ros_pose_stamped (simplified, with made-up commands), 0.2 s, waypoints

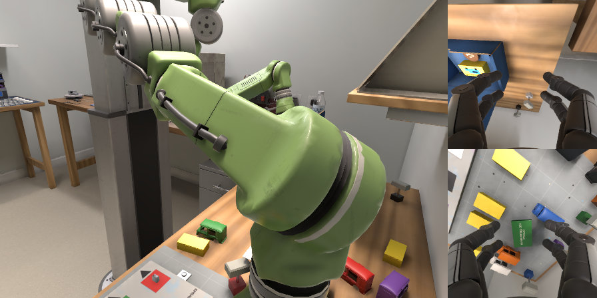R 645 -476 871, 0 0 -100, 83 56 1, 70, tips 19 -43 147, 18 43 147, -18 43 147, -18 -43 147. L 404 311 908, 37 -13 -92, 3 99 -13, 66, tips 18 41 147, 18 -41 147, -18 -41 147, -18 41 147. Base. Camera 682 -640 1199, -49 80 -34, 85 53 3
right_pose: {position: {x: 0.6454, y: -0.4763, z: 0.8710}, orientation: {x: 0.469, y: 0.883, z: 0.003, w: 0.001}}
right_gripper: {position: 0.0705}
right_thumb: {thumb_x: 0.0185, thumb_y: -0.0431, thumb_z: 0.1468}
right_index: {index_x: 0.0184, index_y: 0.0433, index_z: 0.1466}
right_middle: {middle_x: -0.0184, middle_y: 0.0433, middle_z: 0.1468}
right_ring: {ring_x: -0.0184, ring_y: -0.0430, ring_z: 0.1466}
left_pose: {position: {x: 0.4043, y: 0.3107, z: 0.9078}, orientation: {x: 0.003, y: 0.979, z: -0.066, w: 0.191}}
left_gripper: {position: 0.0655}
left_thumb: {thumb_x: 0.0182, thumb_y: 0.0408, thumb_z: 0.1467}
left_index: {index_x: 0.0184, index_y: -0.0408, index_z: 0.1468}
left_middle: {middle_x: -0.0184, middle_y: -0.0410, middle_z: 0.1467}
left_ring: {ring_x: -0.0184, ring_y: 0.0407, ring_z: 0.1465}
base: {forward: 0.0000, left: 0.0000, turn_left: 0.000}

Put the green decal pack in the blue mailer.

right_pose: {position: {x: 0.6453, y: -0.4760, z: 0.8705}, orientation: {x: 0.469, y: 0.883, z: 0.002, w: 0.001}}
right_gripper: {position: 0.0709}
right_thumb: {thumb_x: 0.0185, thumb_y: -0.0429, thumb_z: 0.1468}
right_index: {index_x: 0.0184, index_y: 0.0437, index_z: 0.1466}
right_middle: {middle_x: -0.0184, middle_y: 0.0436, middle_z: 0.1468}
right_ring: {ring_x: -0.0184, ring_y: -0.0433, ring_z: 0.1466}
left_pose: {position: {x: 0.4041, y: 0.3109, z: 0.9077}, orientation: {x: 0.003, y: 0.979, z: -0.066, w: 0.191}}
left_gripper: {position: 0.0660}
left_thumb: {thumb_x: 0.0182, thumb_y: 0.0407, thumb_z: 0.1467}
left_index: {index_x: 0.0184, index_y: -0.0415, index_z: 0.1462}
left_middle: {middle_x: -0.0184, middle_y: -0.0413, middle_z: 0.1467}
left_ring: {ring_x: -0.0184, ring_y: 0.0406, ring_z: 0.1466}
